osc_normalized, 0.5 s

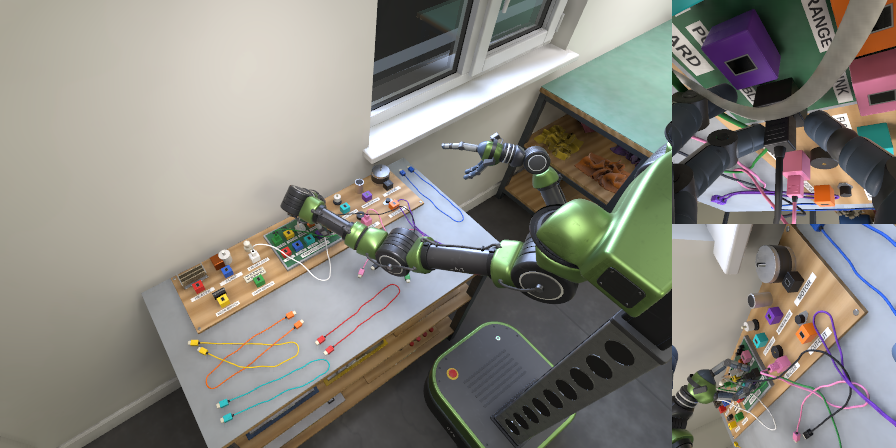R 563 -69 1024, 69 37 -62, -44 -46 -77, 126, tips 0 -75 145, 12 74 146, -12 74 146. L 698 359 859, -24 -36 -90, 87 -49 -4, 30, tips 0 21 145, 12 -36 150, -12 -16 145. Base. Camera -47 812 1995, 51 -33 -79, -56 -83 -2

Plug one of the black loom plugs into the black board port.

[0.000, 0.000, 0.000, 0.000, 0.000, 0.000, -1.00, 0.000, 0.000, 0.000, 0.000, 0.000, 0.000, 0.000, 0.000, 0.000, -0.010, 0.001, 0.007, 0.000, 0.000, 0.000, 0.64, 0.000, 0.000, 0.000, 0.000, 0.086, -0.017, 0.000, -0.036, 0.011, 0.000, 0.000, 0.000]
